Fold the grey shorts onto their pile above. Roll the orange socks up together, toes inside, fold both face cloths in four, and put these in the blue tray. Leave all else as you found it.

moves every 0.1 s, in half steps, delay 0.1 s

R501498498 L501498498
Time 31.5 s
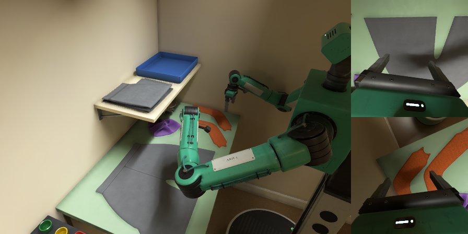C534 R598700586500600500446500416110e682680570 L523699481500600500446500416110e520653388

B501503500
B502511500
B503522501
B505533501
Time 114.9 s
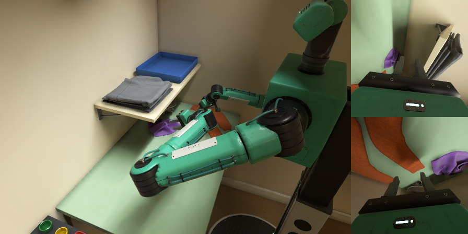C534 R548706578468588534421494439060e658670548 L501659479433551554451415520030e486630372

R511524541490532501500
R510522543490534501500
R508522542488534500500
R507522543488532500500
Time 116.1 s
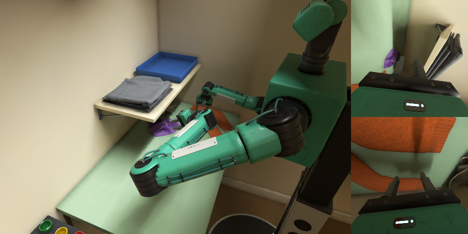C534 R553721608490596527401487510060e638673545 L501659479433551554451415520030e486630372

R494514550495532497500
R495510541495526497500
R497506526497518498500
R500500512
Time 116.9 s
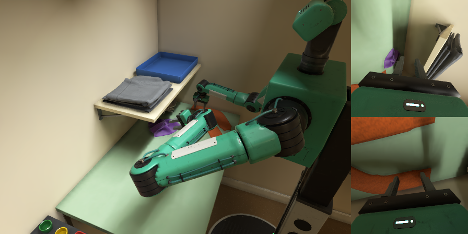C534 R551725620499597523407490537060e625668549 L501659479433551554451415520030e486630372

R499500506
R497502512499500497500
R496504523497500494500
R494506531496500491500
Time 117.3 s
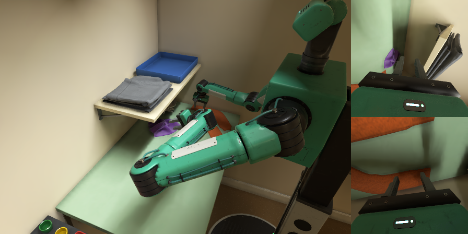C534 R551726621500597523407491536060e623667550 L501659479433551554451415520030e486630372

R492506534496500491500
R493508533498500492500
R495504525499500495500
R499502513500500496500
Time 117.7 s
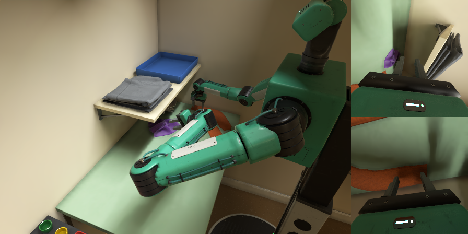C534 R549728629506598520407498537060e612659554 L501659479433551554451415520030e486630372

R500502504
R500502500500500500500
R501506498
R504510498
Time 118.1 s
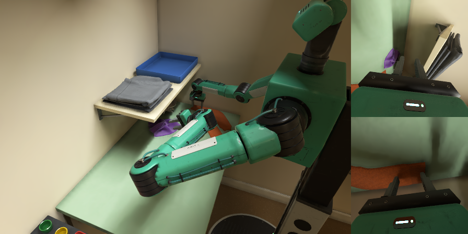C534 R548730631508598520407500536060e608655555 L501659479433551554451415520030e486630372

R502510497
R502508497
R501506498
R502504497
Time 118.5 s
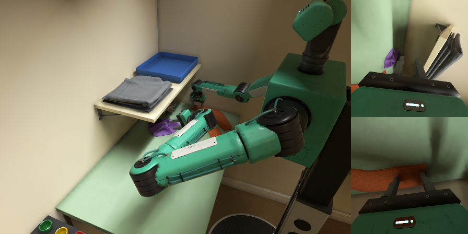C534 R548732631508598519407500537060e607655555 L501659479433551554451415520030e486630372

hold
hold
R502502497500500500497
R502504497
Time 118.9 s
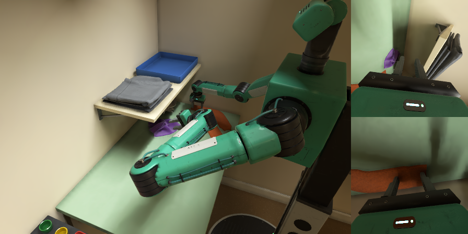C534 R548733631508598520407500536060e606654555 L501659479433551554451415520030e486630372

R502504497500500500497
hold
R502504497500500500497
hold
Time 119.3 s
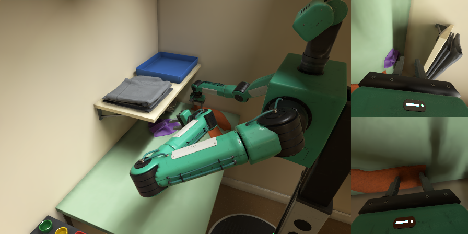C534 R548733631508598520407500537055e606654555 L501659479433551554451415520030e486630372

R503504495500500500497
hold
R504504498500500500497
hold
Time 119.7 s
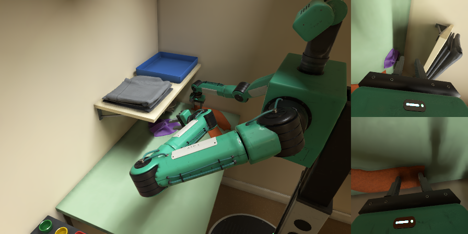C534 R548733631508598520407500537049e606654555 L501659479433551554451415520030e486630372

R503504495500500500497
hold
R505504496500500500497
hold
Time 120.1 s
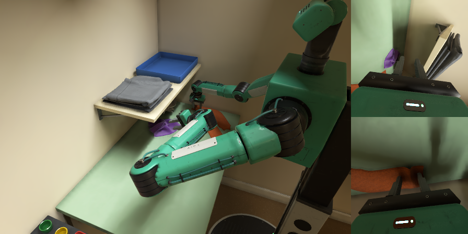C534 R548733631508598520407500537044e606654555 L501659479433551554451415520030e486630372

R504504498500500500497
hold
R502504497500500500497
hold
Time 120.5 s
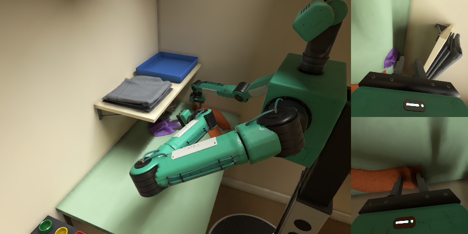C534 R548733631508598520407500536038e606654555 L501659479433551554451415520030e486630372

R505504496500500500497
hold
R505504496500500500497
hold
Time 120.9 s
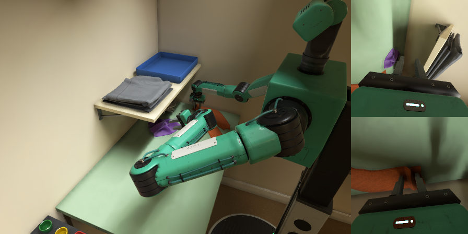C534 R548733631508598520407500536032e606654555 L501659479433551554451415520030e486630372

R502504497498500499497
R502504497498500499493
R502504497500500500493
R505504496500500500493
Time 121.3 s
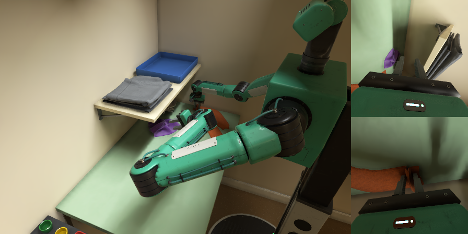C534 R548733631508598519407500537022e605653555 L501659479433551554451415520030e486630372

R505504496500500500493
R505504496500500500494
R505504496500500500495
R505504496500500500497
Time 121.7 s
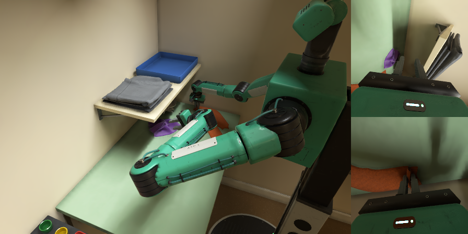C534 R548733631508598520407500536010e606654555 L501659479433551554451415520030e486630372

R505504496500500500497
hold
R507498495501500503500
R514490492504500509500
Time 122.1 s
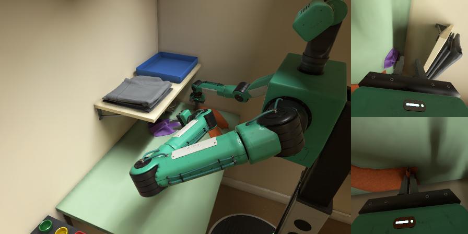C534 R548733631507598520407500536005e606654555 L501659479433551554451415520030e486630372

R522478490506500517504
R528466488509500521500
R531458486509500524500e590542487
R532456484509500524500e588534488
